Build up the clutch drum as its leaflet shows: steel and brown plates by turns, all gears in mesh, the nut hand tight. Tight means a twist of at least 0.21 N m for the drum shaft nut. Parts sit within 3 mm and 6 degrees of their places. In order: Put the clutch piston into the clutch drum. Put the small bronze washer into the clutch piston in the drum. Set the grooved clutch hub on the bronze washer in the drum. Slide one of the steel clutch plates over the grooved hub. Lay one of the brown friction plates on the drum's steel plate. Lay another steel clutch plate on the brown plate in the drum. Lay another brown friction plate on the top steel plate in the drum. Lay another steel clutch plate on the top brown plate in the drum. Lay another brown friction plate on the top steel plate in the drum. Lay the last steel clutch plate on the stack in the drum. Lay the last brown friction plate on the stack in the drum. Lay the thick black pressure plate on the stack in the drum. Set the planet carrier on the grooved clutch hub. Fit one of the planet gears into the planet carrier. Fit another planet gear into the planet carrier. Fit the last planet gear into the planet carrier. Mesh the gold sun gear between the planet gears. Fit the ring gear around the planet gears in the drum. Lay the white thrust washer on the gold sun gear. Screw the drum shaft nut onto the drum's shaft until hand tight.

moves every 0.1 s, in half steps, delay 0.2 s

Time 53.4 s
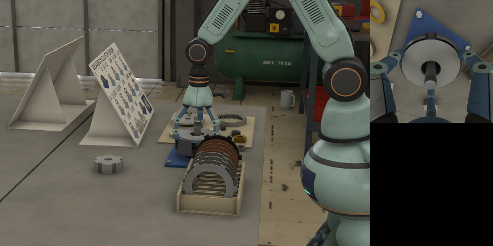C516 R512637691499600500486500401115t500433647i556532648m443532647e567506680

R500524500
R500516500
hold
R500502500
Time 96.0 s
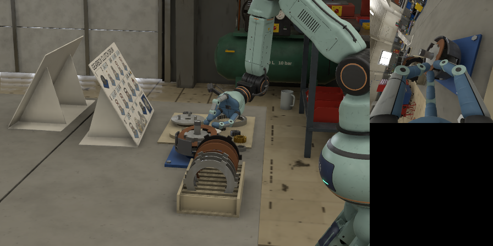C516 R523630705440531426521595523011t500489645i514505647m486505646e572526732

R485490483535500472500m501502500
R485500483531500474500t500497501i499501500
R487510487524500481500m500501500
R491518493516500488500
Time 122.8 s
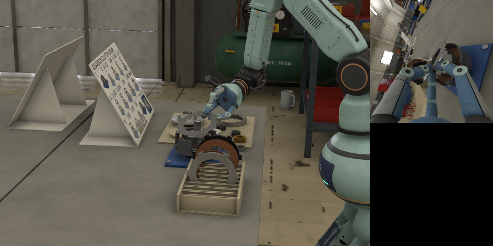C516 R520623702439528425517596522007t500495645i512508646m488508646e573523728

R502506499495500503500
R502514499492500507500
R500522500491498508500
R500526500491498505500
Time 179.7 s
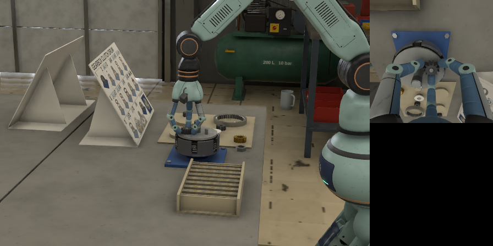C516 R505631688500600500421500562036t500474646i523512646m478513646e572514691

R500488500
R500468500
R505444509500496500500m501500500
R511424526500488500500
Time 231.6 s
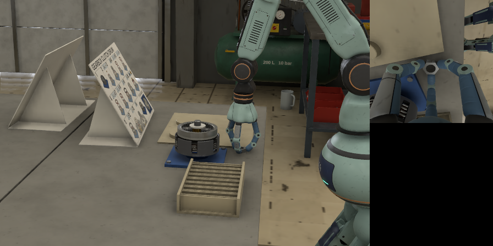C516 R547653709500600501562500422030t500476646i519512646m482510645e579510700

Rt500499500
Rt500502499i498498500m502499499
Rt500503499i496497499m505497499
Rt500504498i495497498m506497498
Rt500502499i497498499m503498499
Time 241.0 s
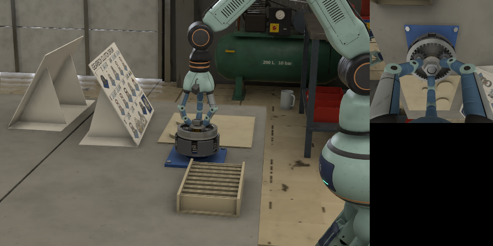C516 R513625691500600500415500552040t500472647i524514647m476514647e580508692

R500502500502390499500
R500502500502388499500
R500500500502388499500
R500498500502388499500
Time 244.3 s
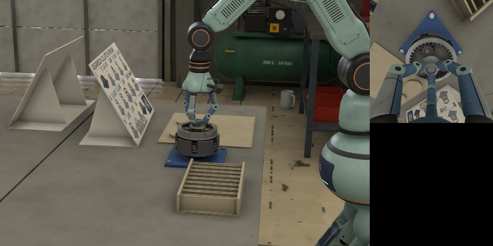C516 R513625691499600500400499496026t500479646i517511646m482511646e580508692

R501498497498614501500
R501500497498612501500
R501500497498610501500
R501498497498610501500
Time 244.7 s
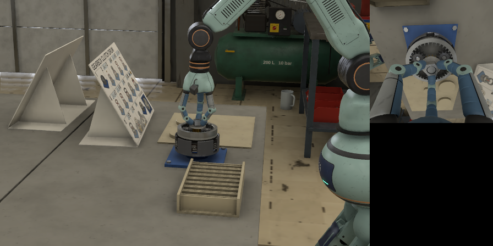C516 R513625691499600500431499572026t500480646i517511646m482512646e580508692

R502498496498612501500
R502500496498612501500t500510496i489491494m512489493
R501500497498610501500
R501498497498612501500
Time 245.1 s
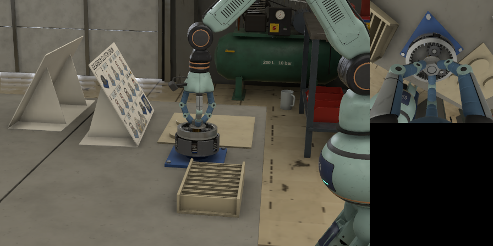C516 R513625691499600500506500600026t500480646i518511646m483512646e580508692

R501498497498612501500i487492494
R501500497498612501500
R501498497500604500500
R502498496500568500500
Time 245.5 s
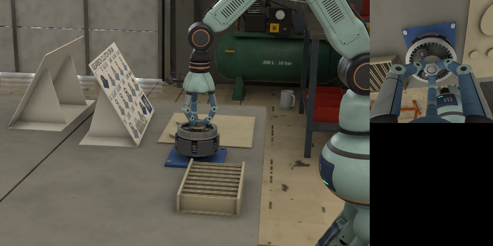C516 R513625691499600500578501563026t500480646i519510646m483512646e580508692

hold
Ri486494494m510489494
hold
Rt500508497i489496496m507492496
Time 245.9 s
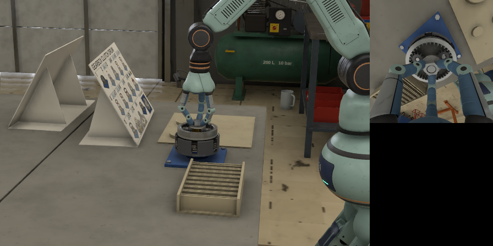C516 R513625691499600500596500527026t500479647i519510646m484511645e580508692

Rt500503499i496498499m503498499
R500496496500490500500t500499500i501500500m499501500
R500496496500452500500t500497500i503501500m497502500
R501498497500412500500t500495500i504502500m495503500
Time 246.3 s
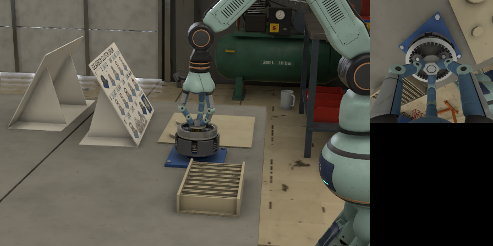C516 R513625691499600500596500528027t500478647i520511647m483511646e580508692

R500500500502394499500t500494499i503502499m495502500
R500500500502390499500t500496500i503502500m496501501
R500500500501390497500i502501500
R500500500501388497500i501500500
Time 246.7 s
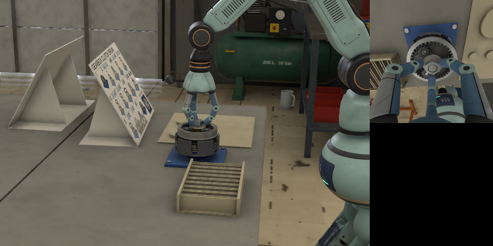C516 R513625691499600501560500580038t500473646i524514647m478513646e581508691

R500500500500388500500i499500500
R500500500500390500500t500501500m499500500
R500500500502388499500
R500500500502388499500
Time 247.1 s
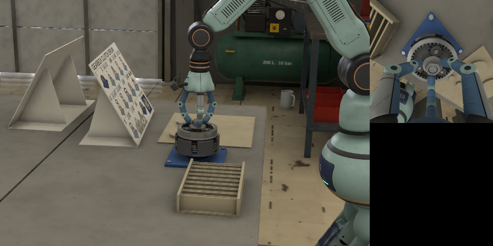C516 R513625691499600500481500598040t500472647i525514647m477513647e581508691

R500500500500390500500
R500500500500390500500
R500500500502388499500
R500500500502388499500
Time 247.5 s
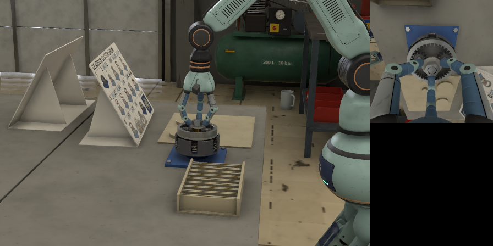C516 R513625691499600500415499552039t500473647i524514647m476513647e581508691

R500500500502390499500
R500500500502388499500
R500500500502388499500
R500500500502390499500
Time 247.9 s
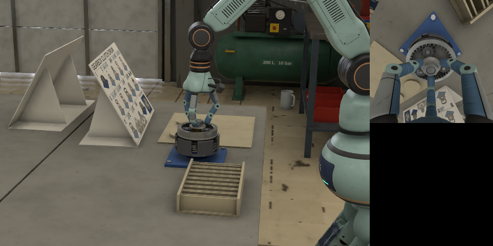C516 R513625691499600500404499471040t500473647i524514647m476513647e581508692

R500500500502388499500
R500500500502390499500
R500500500502388499500
R500500500502390499500
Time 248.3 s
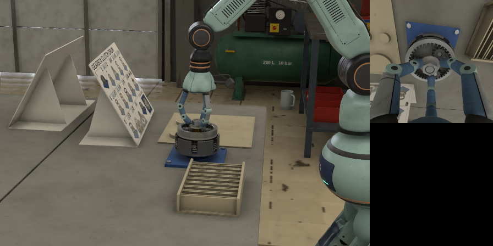C516 R513625691499600500457500410040t500473647i524514647m476513647e581508691

R500500500502388499500
R500500500502388499500
R500500500502388499500
R500500500500396500500
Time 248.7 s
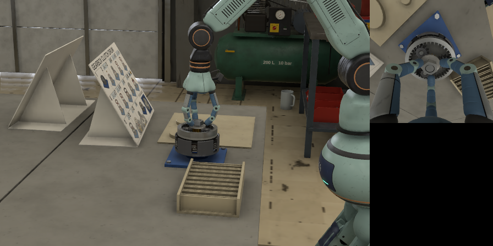C516 R513625691499600500538501407040t500472647i524514647m476513647e581508691

R500500500500434500500
hold
R500500500500496500500
hold
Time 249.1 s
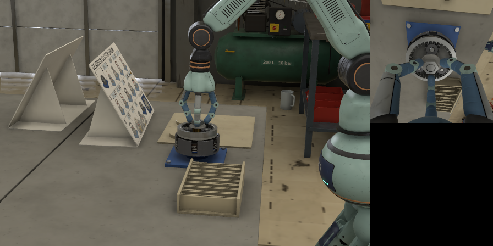C516 R513625691499600500584501445040t500473647i524514647m476513647e581508692

hold
R500500500500502500500t500506500i496497500m505498500
R500500500500510500500
R500500500500544500500t500506500i496497500m505498500
R500500500500580500500t500500499i495497500m505497500
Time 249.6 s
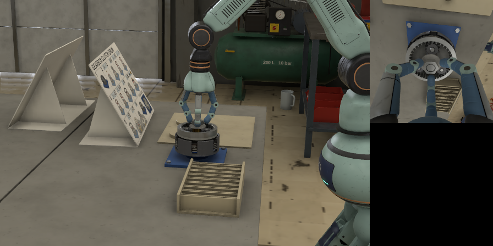C516 R513625691499600500584501445038t500474647i524514647m476513647e581508692

R500500500498598501500i495498500m504497500
R502500499498602501500t500506498i497499499m503498499
R502500499498604501500t500511497i492497496m506496496
R500500500499604498500t500515495i488494494m512494493
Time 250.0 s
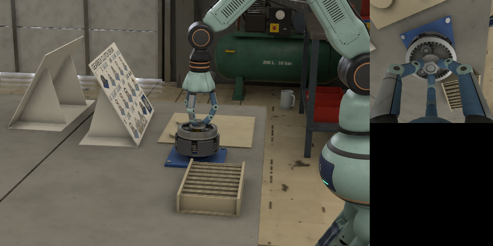C516 R513625691499600500547501412030t500475647i520510647m482510647e581508692

R501500497499604498500i488493494m513493493
R501500497498604501500m513492493
R501500497498604501500i490493494
R501500497498604501500
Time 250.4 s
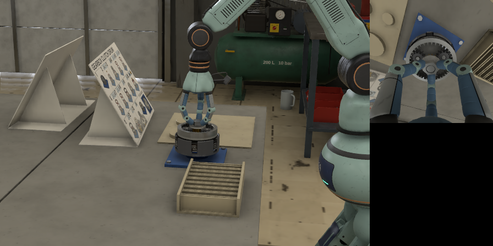C516 R513625691500600500471500404026t500478647i517510646m482510646e580508692

R502500496498602501500
R503500498498604501500
R501500497498602501500
R501500497498604501500
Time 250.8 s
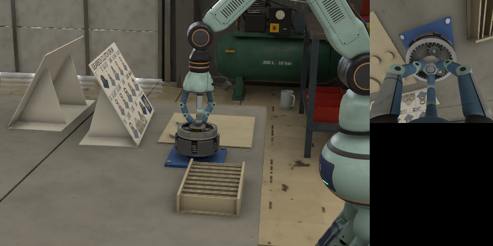C516 R513625691499600500412500452026t500478647i516510645m481510646e580508692

R502500496498604501500
R502500496498606501500
R501500497498604501500
R501500497498604501500
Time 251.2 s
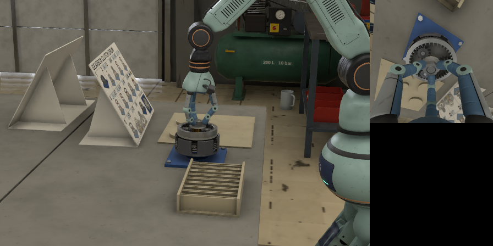C516 R513625691499600500404499527026t500480646i517511645m481511646e581508692

R501500497498602501500
R501500497498602501500
R502500496498604501500
R502500496498604501500t499509496i489492495m513488493
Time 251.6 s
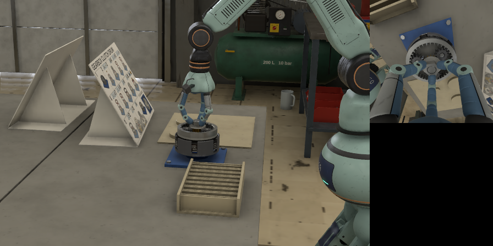C516 R513625691499600500450499586026t500480646i517511646m482512646e580508692

R501500497498604501500
R501500497497606499500
R501500497497604499500
R502500496500602500500
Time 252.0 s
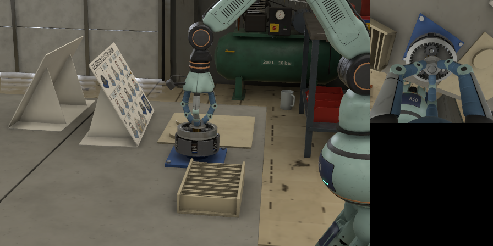C516 R513625691499600500525500597026t500481646i519511646m483512646e581508692

R502500496500602500500
R501500497498596501500t499510496i487494494m512488492
R501500497500562500500
R501500497500522500500
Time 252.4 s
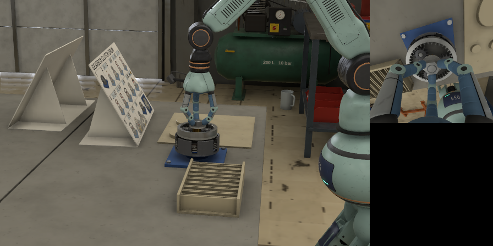C516 R513625691500600500586500552026t500480646i520510646m484511646e580508692

hold
hold
R500500500500500500500
hold
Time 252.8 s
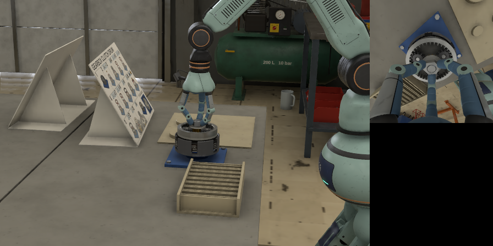C516 R513625691499600500597500526026t500479647i519510646m484510646e580508692

Ri487495495m511490494
hold
R500500500500500500500
Rm512490492
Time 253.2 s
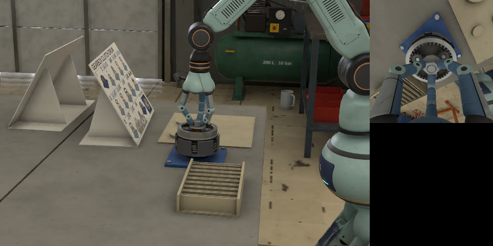C516 R513625691499600500597501526026t500479647i519511646m483510646e580508692

hold
hold
R501500497500498500500t500508497i491496496m509493495
R501500495499490498500t500502499i497499499m503498499
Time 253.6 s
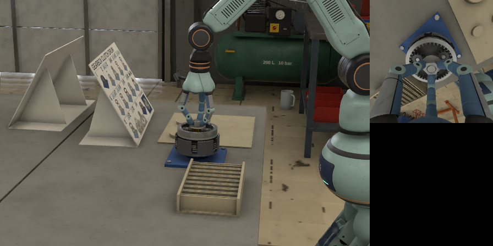C516 R513625691499600501597501526026t500479647i518511646m483510646e580508692

R501500495499452498500t500499500i501501500m499501500
R501500497500412500500t500496500i502501500m497502500
R501500497500394500500t500494500i504501500m495503500
R499500498502390499500t500494500i505500500m495503501
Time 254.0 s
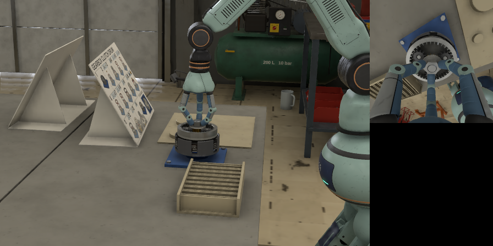C516 R513625691500600500587500549029t500478647i520514646m482510646e580508692

R500500500502390499500t500497500i504500500
R500500500502388499500i503499500
R500500500500388500500i500499500m499501500
R500500500500390500500i499499500
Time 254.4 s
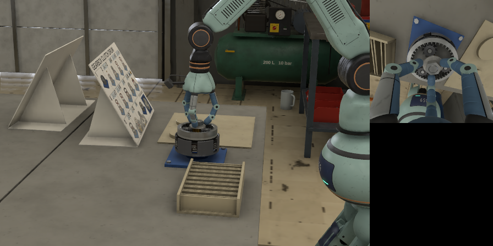C516 R513625691500600500523500597040t500472647i525514647m477513646e580508691

R500500500502388499500
R500500500502388499500i499500500m499500500
R498500501502390499500
R498500501502388499500
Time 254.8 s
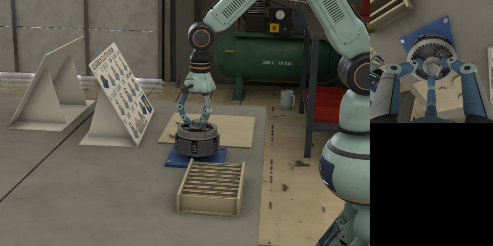C516 R513625690499600500443499582040t500472647i525514647m476514647e581508691

R500500500501388497500
R500500500501388497500
R500500500500388500500
R500500500500390500500
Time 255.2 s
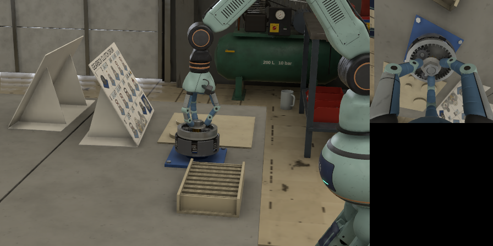C516 R513625691500600500401500513040t500472647i524514647m475514647e580508691

R500500500502390499500
R500500500502388499500
R500500500502388499500
R500500500502390499500
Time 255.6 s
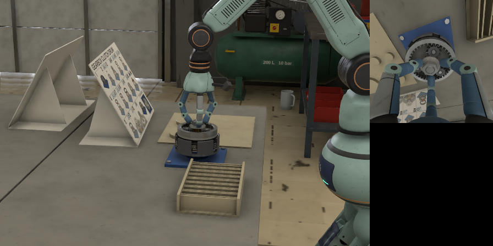C516 R513625691500600500423500436040t500472647i524514647m476514647e580508691

R500500500502390499500
R502500499502388499500
R500500500500388500500
R500500500500388500500
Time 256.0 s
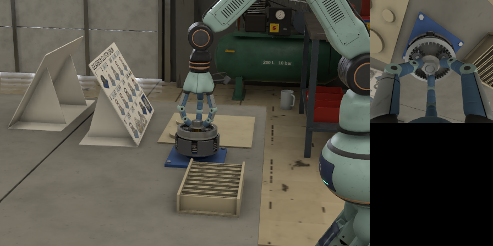C516 R513625691500600500496500400040t500472647i524514647m476514647e580508691

R500500500502388499500
R500500500502398499500
R500500500500434500500
hold
